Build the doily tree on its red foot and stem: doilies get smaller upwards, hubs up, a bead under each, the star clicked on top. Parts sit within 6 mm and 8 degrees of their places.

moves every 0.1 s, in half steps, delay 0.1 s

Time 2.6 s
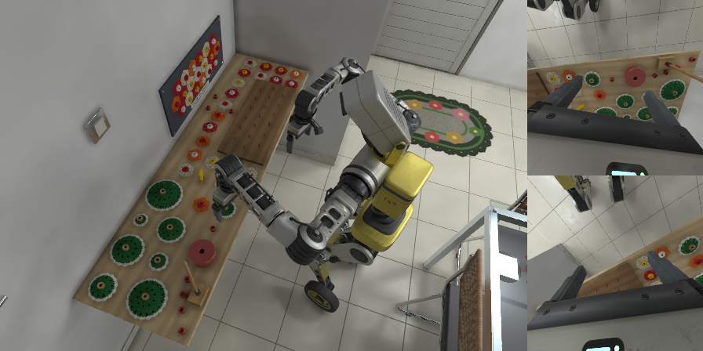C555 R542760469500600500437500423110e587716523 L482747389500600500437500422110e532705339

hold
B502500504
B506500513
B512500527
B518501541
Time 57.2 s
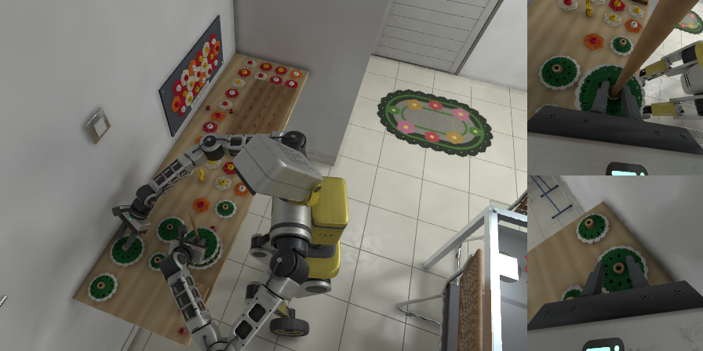C555 R378804382451571449428500569040e460750454 L451789379520571568596501471023e480765283

hold
hold
L499498497
L495496479
L487494455
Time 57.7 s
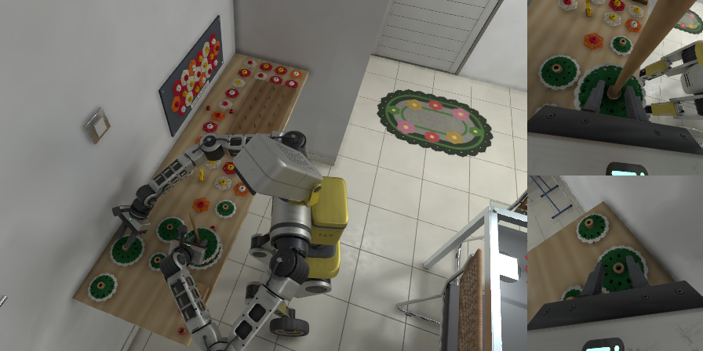C555 R378804382451571449428500569040e460750454 L451789378520571568596501471037e480765283

L479502427
L473514406
L472530399500498500500
L474544400500496500500
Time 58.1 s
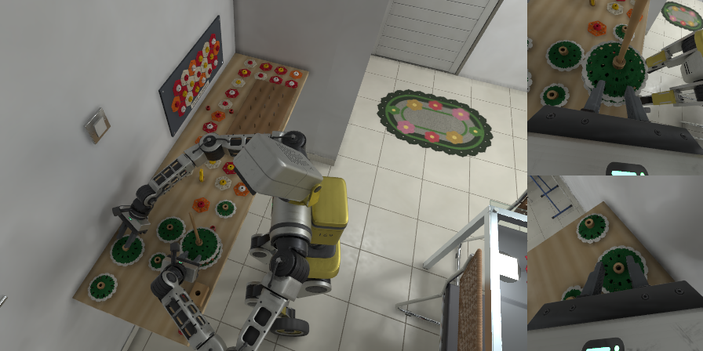C555 R378804382451571449428500569040e460750454 L446791361520571568596501471037e487762276

L476552401e537484476
L476552401498498499500
L475552402498498499500
L477550408500498500500
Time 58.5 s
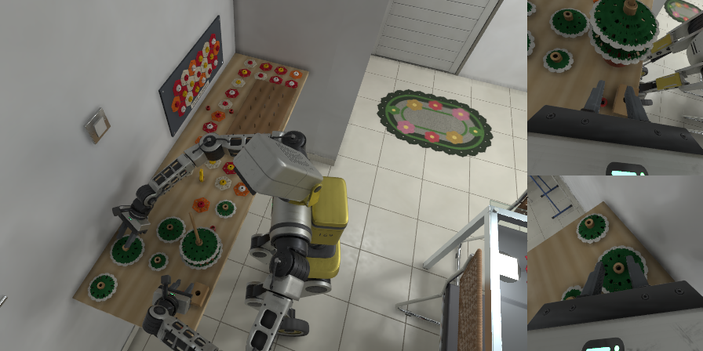C555 R378804382451571449428500569040e460750454 L441801340519571568596500474037e495759271

L482540428500498500500
L487526451
L493514474
L496506489
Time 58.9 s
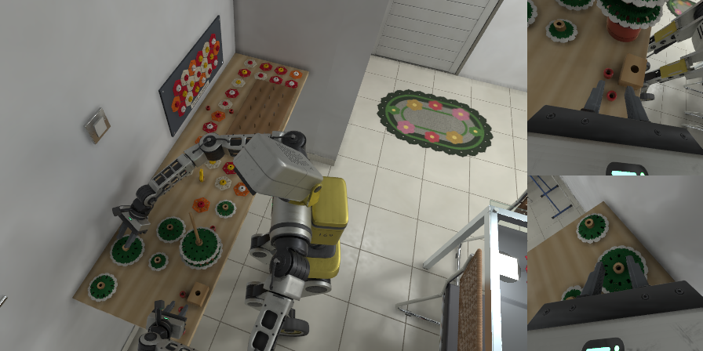C555 R378804382451571449428500569040e460750454 L438809326518570569597500475037e497760270

L499502497
hold
hold
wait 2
L502514505
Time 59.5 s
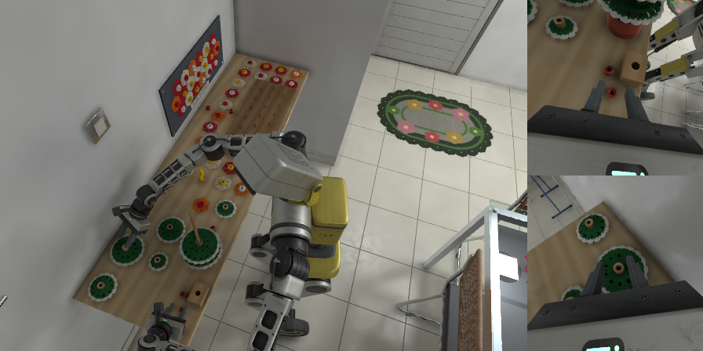C555 R378804382451571449428500569040e460750454 L438809325518571568597500475037e497760270

L504530509500498500497
L504540511
L502538510500500500497
L502530505
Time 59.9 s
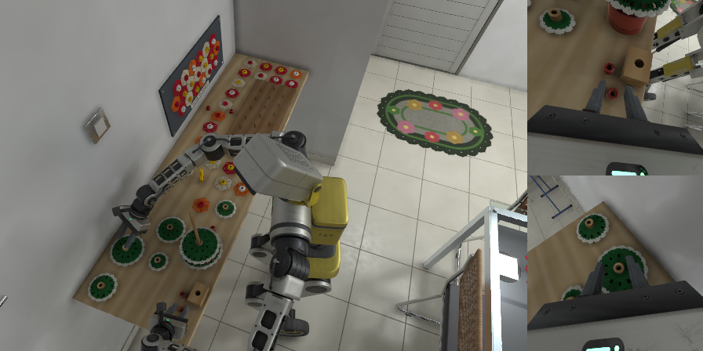C555 R378804382451571449428500569040e460750454 L438815327518571569597500475030e497762271

L502520501499500502497
L500512500
L500506500500500500497
L500504500
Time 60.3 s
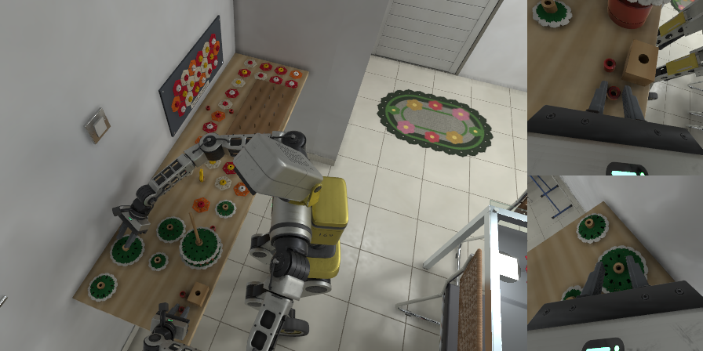C555 R378804382451571449428500569040e460750454 L438819328517571568597500475024e497763272

L500502500500500500497
hold
L500500500500500500497
hold
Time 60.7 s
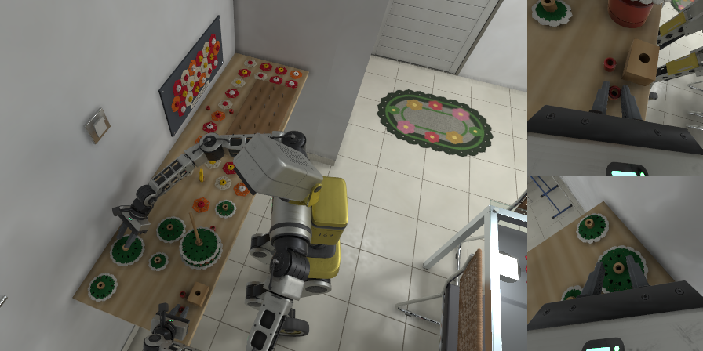C555 R378804382451571449428500569040e460750454 L438820328517571568597500475020e497764272

L500500500500500500497
L500498500
L499490502
L501462503
L503434508
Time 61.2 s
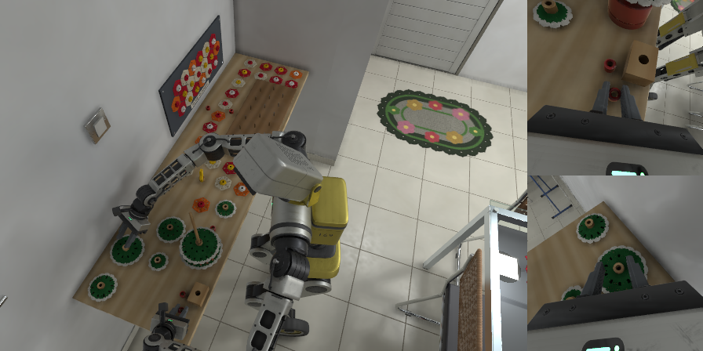C555 R378804382451571449428500569040e460750454 L438818328517571568597500475020e497763272

L506412523
L509402540
L513400549501502498500
L515400555
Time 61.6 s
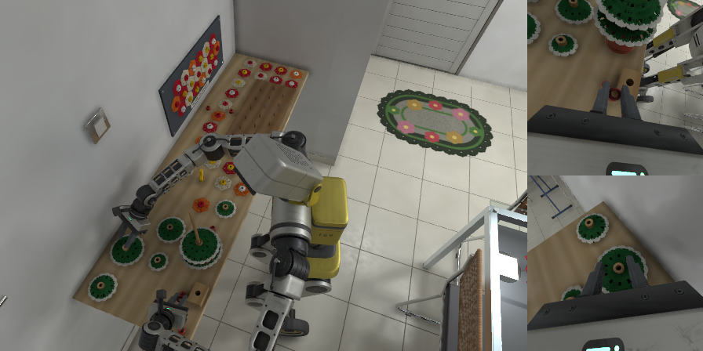C555 R378804382451571449428500569040e460750454 L440799334517571568597500475020e498758270

L514400556500502500500e480478504
L514400556500502500500
L514400556
L513400554503502499500
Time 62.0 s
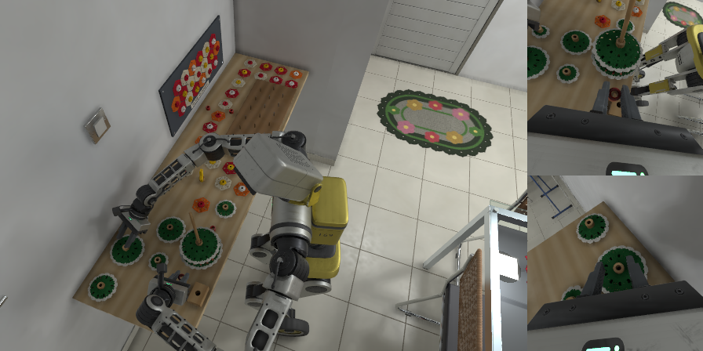C555 R378804382451571449428500569040e460750454 L443778346518571568597500474020e494754271

L513402554
L514402556500502500500
L514400556500502500500
L512400555500502500500
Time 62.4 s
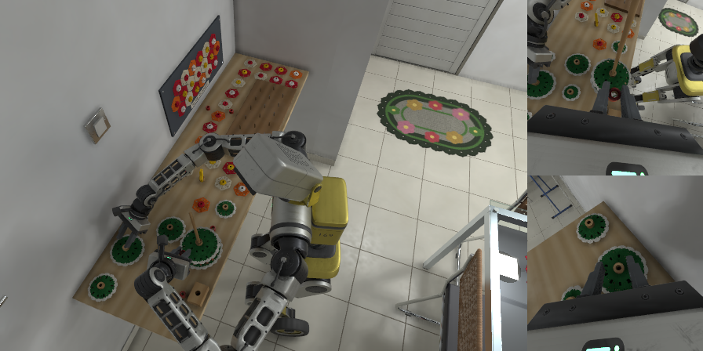C555 R378804382451571449428500569040e460750454 L446756358519571568596500473020e484751276

L513402554
L512408551
L511428541500502500500
L506450528
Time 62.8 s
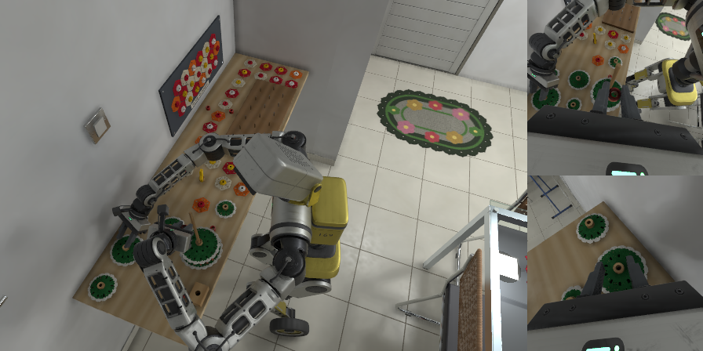C555 R378804382451571449428500569040e460750454 L449736369520571567596500472020e472744285

L504474515
L502490505503500499500
L499498502
hold
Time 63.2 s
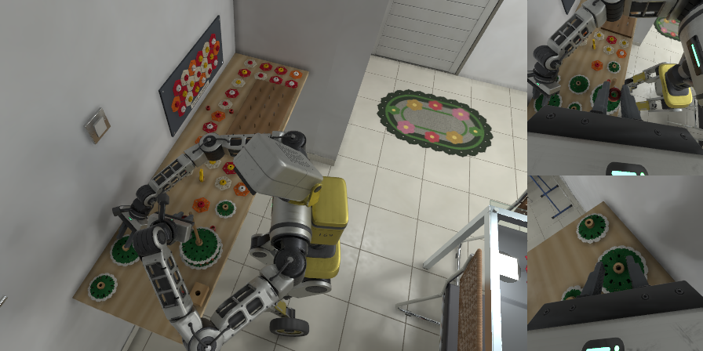C555 R378804382451571449428500569040e460750454 L449731372520571568596500471020e468740289

L500500500
hold
hold
L500500500
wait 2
R496516496500502500497 L503500513500500500496
R493532492 L507500526500500500509
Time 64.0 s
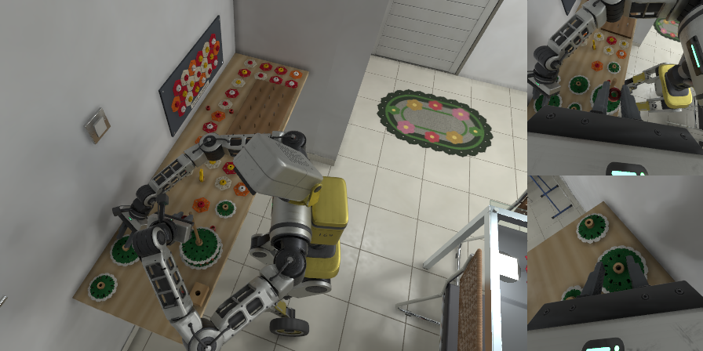C555 R378804382451571449428500570040e460750454 L449731372520571568596500471020e468740289

R493540492500500500497 L511502537
R494536495 L512504539
R496528496499500502497 L509506527500500500509
R497520496 L504508511
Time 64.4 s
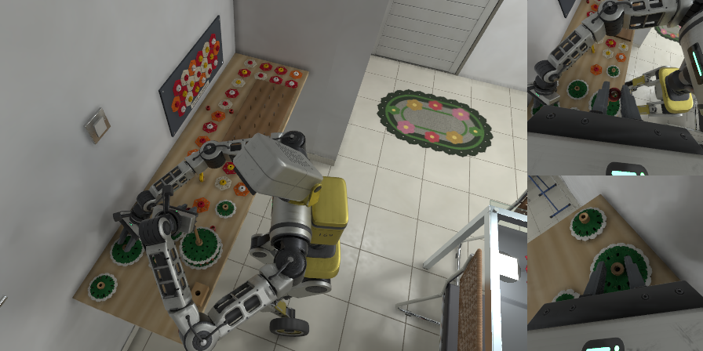C555 R377812380451571449428500570030e461755449 L452732379520571568596500471021e465739292

R498512499500500500497 L501512503500500500509
R501508498 L500516500
R500504500500500500497 L500514500
L500514500
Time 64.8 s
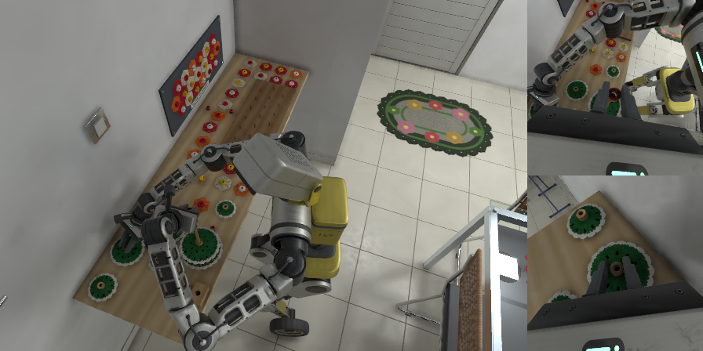C555 R377815380451570449428500570024e461758447 L452734380520571568596500471021e465740293

R500502500500500500497 L498542499
L498576499
L498602499e528546471
R500500500 L500612500
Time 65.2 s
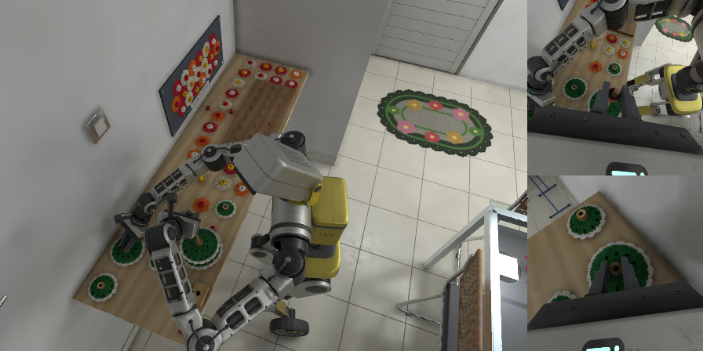C555 R377815380450570449428500570022e461758447 L452746380520571568596500471021e467745290

R500496500 L500614500
R500484500 L500614500
R504452500 L498612499
R514424498500496500500 L501604498
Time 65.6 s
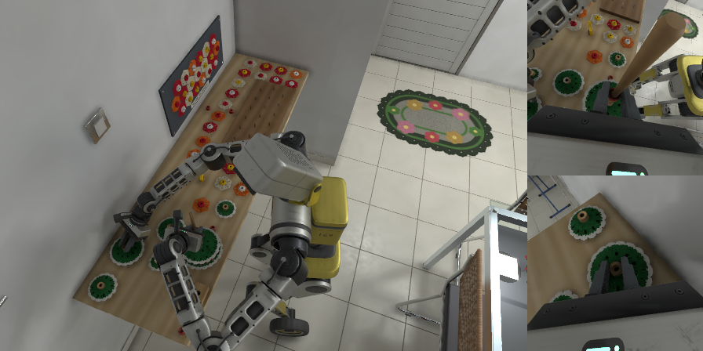C555 R377812380451570449429500570022e461757448 L452770380521571568596500471021e474756285

R532406498502490501500 L501580498
R551402496500486500500 L500552500
R560400496500484500500 L500526500
R563402496500484500500 L500512500500500500516
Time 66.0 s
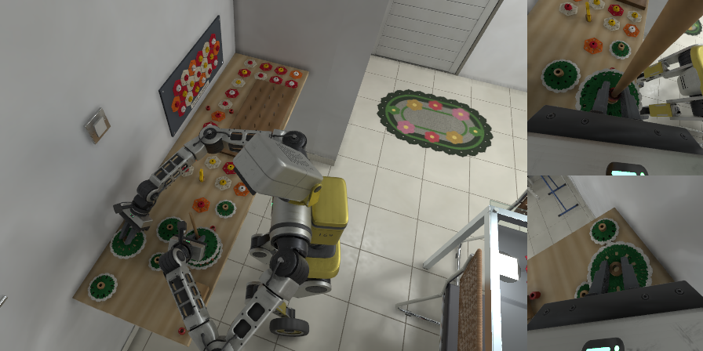C555 R385793379454570446424500565022e460745458 L452786380521571568596500471021e478763283

R564400494500484500500
R564400494499482497500
R563400496499482497500 L498498499
R562402493500482500500 L496498491
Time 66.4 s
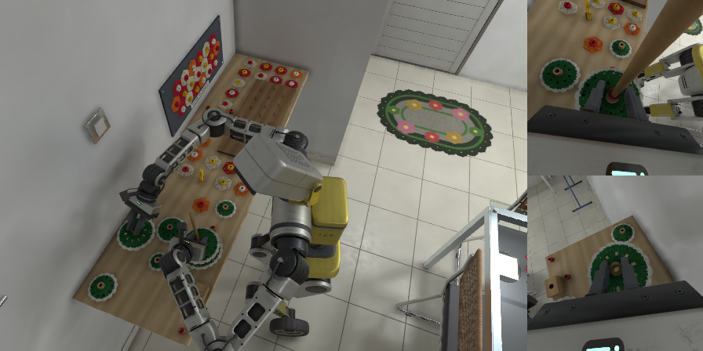C555 R398772378461571441416500555022e463733468 L452786380521571568596500471037e479763283

R562400493500482500500 L488494461
R564400494500484500500 L480492428
R563402496500484500500 L479506407
R563402496501484498500 L481524399500498500500
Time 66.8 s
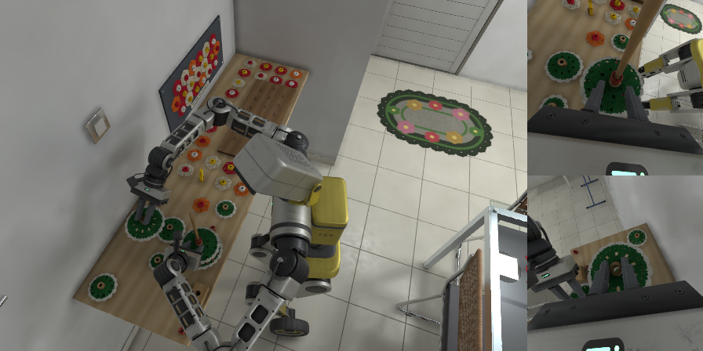C555 R411750377468570437410499545022e466723473 L449785369520571568596500471037e482761280

R561402495501482498500 L483536395
R564406494500482500500 L484540394500498500500
R575424493498482499500e520462510 L486544394
R590446494498484499500e520468514 L486544394499498502500
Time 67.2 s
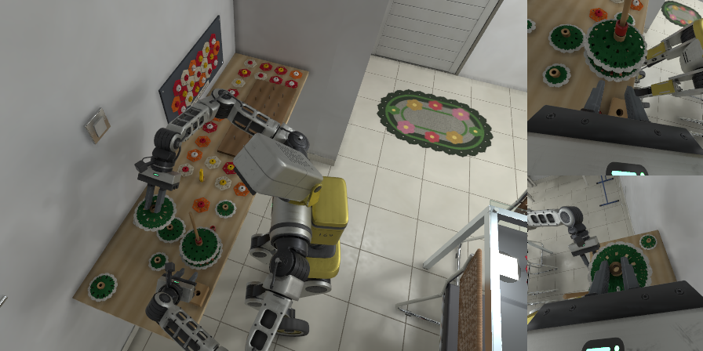C555 R425730376476571433406499533022e469715474 L445793347520570568596500473037e494758271

R599484494500484500500e519484525 L486544394
R599516494500486500500 L485544396500498500500
R579526495501490498500 L486544399
R554520496501494498500 L486542403498498499500
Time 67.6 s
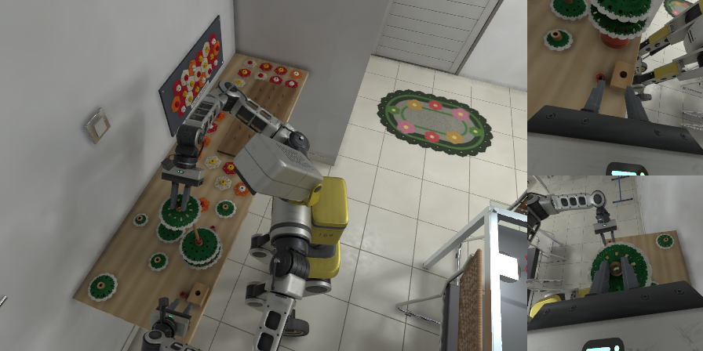C555 R446728375484571431403499523022e473710479 L442802324518570569597500474037e501755268

R529512496 L489534423
R512506499500498500500 L493522447
L496512473499500502500
R500502500 L498506490
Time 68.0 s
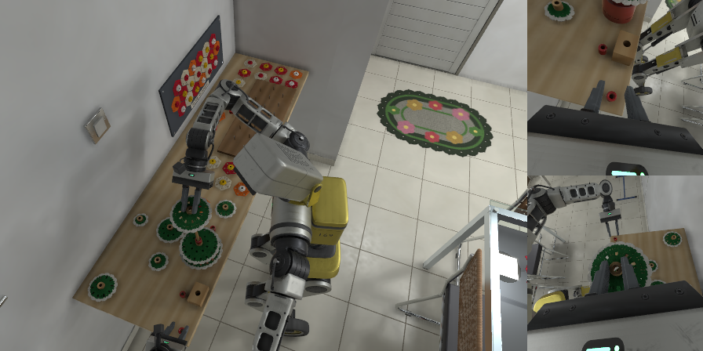C555 R451730375485571431402499520022e474711480 L440809309518571569597500475037e501756268

L499502497
hold
hold
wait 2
R500504500 L502516505500500500497
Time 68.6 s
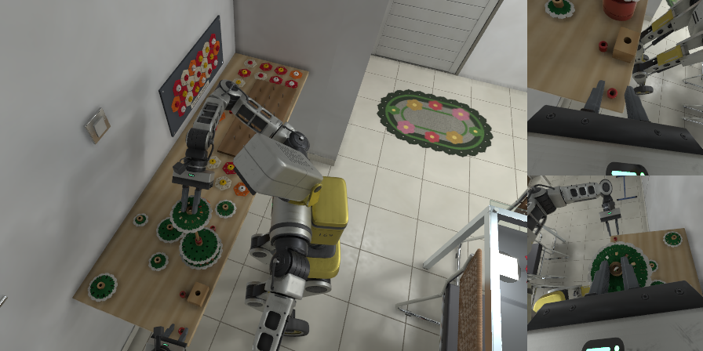C555 R451730375485571431402500520022e474711481 L440809309517571568597500475037e501756268

R498510499 L503532508500500500496
R498516499 L503540508e494506504
R498520499 L502536505500498500497
R500534500 L500528504
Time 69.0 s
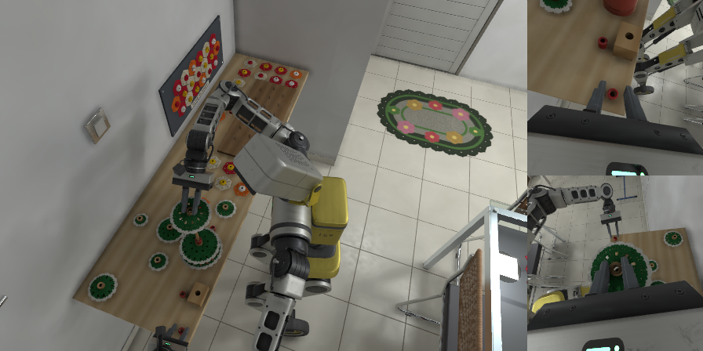C555 R451732374485571431402500520022e474712481 L440815310518571568597500475033e501758268

R500554500 L501522503500500500497
R500580500 L499512502
R500604500 L500506500500500500497
R500614500
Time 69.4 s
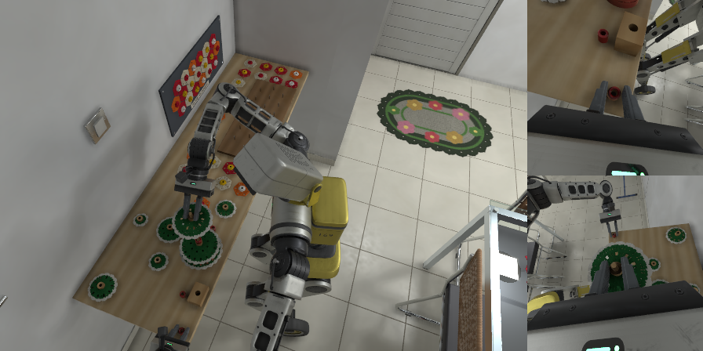C555 R451744374485571431402500520022e472716482 L440819311517571569597500475027e500759269

R499614502e491546509 L500502500500500500497
R499612502e491544504
R500606500e490544497 L500500500
R501582498e491538496 L500500500500500500497
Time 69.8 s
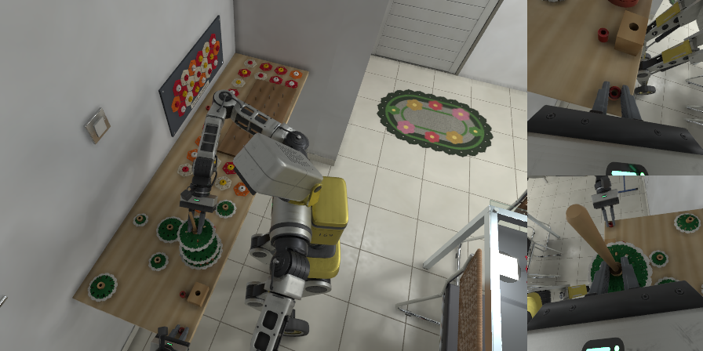C555 R451768374485571431402500520022e470726484 L440820311517571569597500475021e500759269

R500552500e495528497
R499526502e498512499 L500500500500500500496
R500512500500500500518 L500496500500500500509
R500502500 L500474500
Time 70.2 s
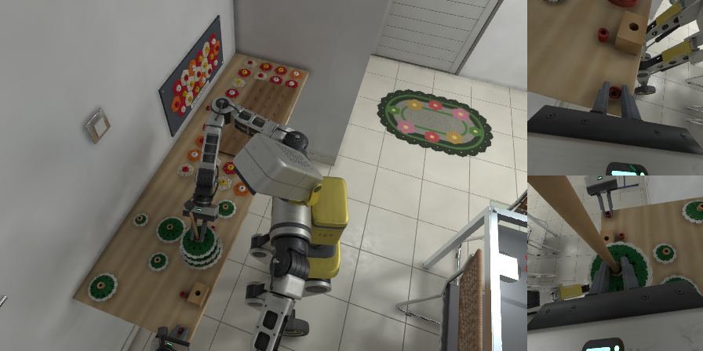C555 R451781374486571431402500520022e469733483 L440820311517571569597500475020e500759269

L500448504
R503498508 L504426522
R505498521 L506412541500502500509
R511494555 L510408556
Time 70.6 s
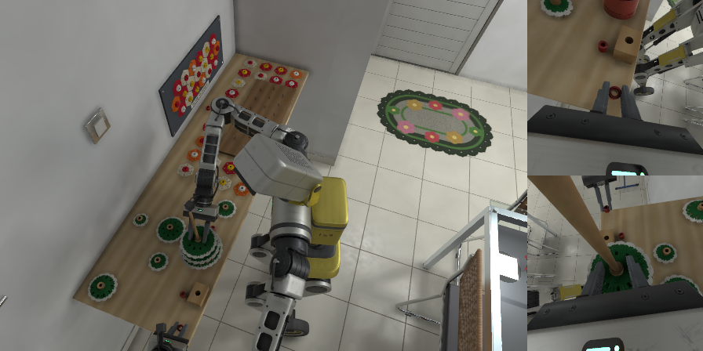C555 R451781375486571431402500520040e469733484 L441810313517571569597500475021e502756268

R512492587 L510408565
R501500597 L512410571501502498500
R481516587500502500500 L510410570
R451538563e529524530 L510410570
